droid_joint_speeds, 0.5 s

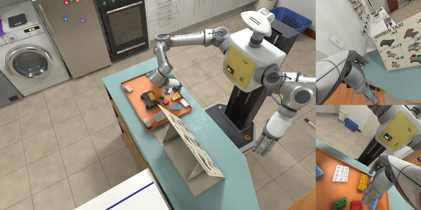R joints 77 45 -59 100 128 -106 -94, 520 -119 73, -2 1 -100, -99 14 2, 32, tips 14 17 124, 17 84 125, 7 47 80, -11 44 71. L joints 53 131 -32 139 97 -67 67, 424 461 290, 0 0 -100, -91 -42 0, 104, tips 9 10 133, 25 -112 135, 6 -113 135, -11 -113 131. Torso joints 607. Base. Camera 977 633 1089, -25 -55 -79, -88 47 -5

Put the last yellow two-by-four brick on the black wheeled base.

[0.13, -0.03, -0.29, 0.10, 0.00, 0.08, -0.30, 0.68, 0.000, 0.000, 0.000, 0.000, 0.000, 0.000, 0.000, 0.000, 0.000, 0.000, 0.000, 0.000, 0.00, 0.00, 0.00, 0.00, 0.00, 0.00, 0.00, 0.00, 0.000, 0.000, 0.000, 0.000, 0.000, 0.000, 0.000, 0.000, 0.000, 0.000, 0.000, 0.000, 0.001, 0.000, 0.000, 0.000]
